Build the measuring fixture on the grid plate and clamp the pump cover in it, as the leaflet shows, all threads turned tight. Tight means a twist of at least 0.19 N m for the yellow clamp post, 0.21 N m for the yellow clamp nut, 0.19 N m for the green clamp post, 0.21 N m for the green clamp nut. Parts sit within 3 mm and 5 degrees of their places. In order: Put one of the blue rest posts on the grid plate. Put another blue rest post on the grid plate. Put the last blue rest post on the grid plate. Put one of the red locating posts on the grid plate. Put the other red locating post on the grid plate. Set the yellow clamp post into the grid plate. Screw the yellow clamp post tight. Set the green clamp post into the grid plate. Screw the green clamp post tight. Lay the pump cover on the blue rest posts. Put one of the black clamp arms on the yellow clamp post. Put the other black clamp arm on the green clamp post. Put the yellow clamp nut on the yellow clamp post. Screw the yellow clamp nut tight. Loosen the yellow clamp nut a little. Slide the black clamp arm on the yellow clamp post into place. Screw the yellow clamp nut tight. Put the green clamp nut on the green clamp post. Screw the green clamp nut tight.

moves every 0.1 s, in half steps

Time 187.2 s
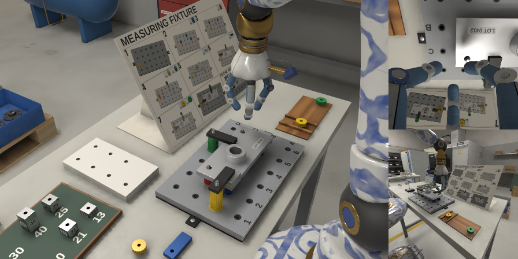C537 R535615432501600499411500454036t500474646i522513646m478513647e560519364

R615502553502482501500
R615506553500482500500
R608516553500482500500
R602526548502484501500
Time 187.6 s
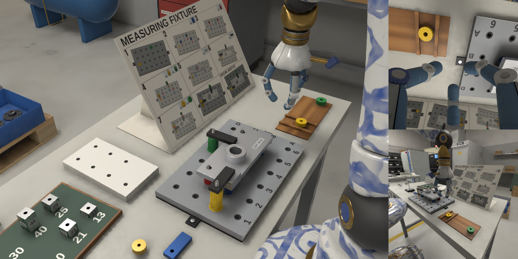C537 R556616442500600499417499444036t500474646i522513646m478513647e566521371

R574534536503490499500
R540538519
R514528507501498498500
hold
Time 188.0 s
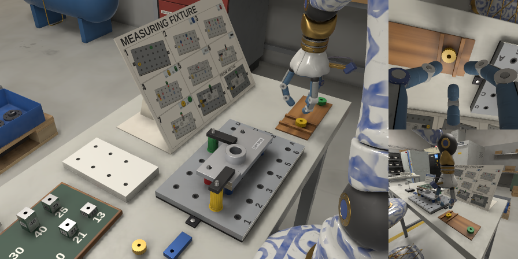C537 R570624448500600499421499439036t500474646i522513646m478513647e569524378

hold
hold
hold
R503516503500518500500t500501500i500499500m501499500
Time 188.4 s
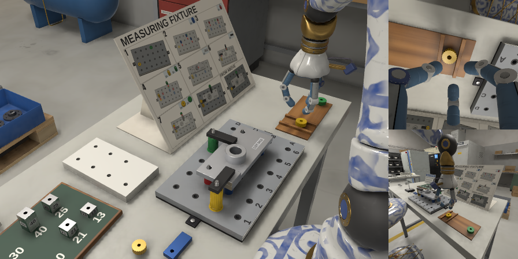C537 R570624448500600499421500439036t500474646i522513646m478513647e569524378

R507534505500532500500t500502500i497498499m503498499
R509548505500530500500t500505498i493495497m508495497
R507552505500520500500t500501500i498499500m502499499
R504546501500510500500t500499501i502501501m498501501
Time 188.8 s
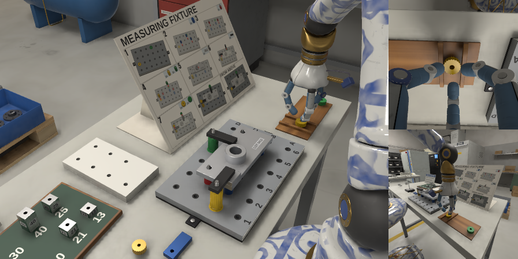C537 R571633449500600499411499455026t500477645i518510645m483510645e569527382

R500530500
R501514498m497502501
hold
hold
